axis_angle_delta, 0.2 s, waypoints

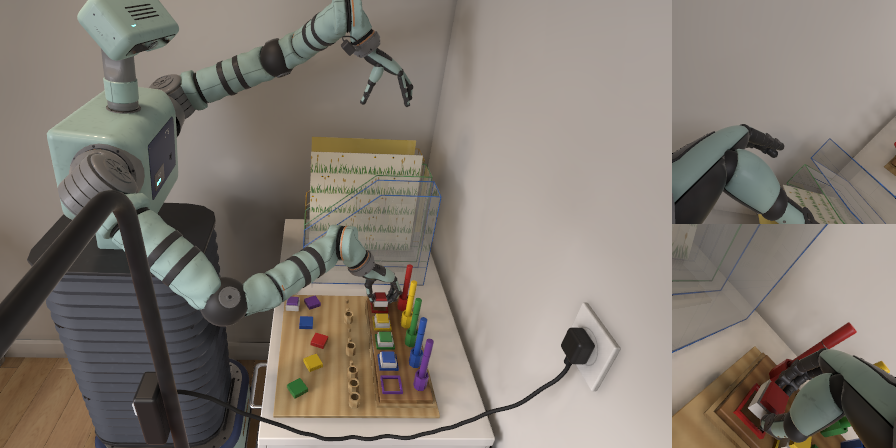R 615 -142 59, 5 0 -100, 100 1 5, 28, tips 12 19 105, 20 59 106, 5 60 105. L 601 36 490, 0 0 -100, -100 0 0, 81, tips 13 10 103, 18 -89 104, 3 -90 105. Camera 444 -965 799, 5 84 -54, 100 -3 5

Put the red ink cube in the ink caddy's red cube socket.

right position: 0.0 -0.1 -1.7; rotation: 0.79 -0.25 -0.56 2.7; gripper: 1.3; thumb: 0.1 0.8 -0.1; index: 0.0 -0.5 -0.1; middle: 0.0 -0.5 -0.1
left position: 0.0 0.0 0.0; rotation: 0.22 0.91 -0.36 0.2
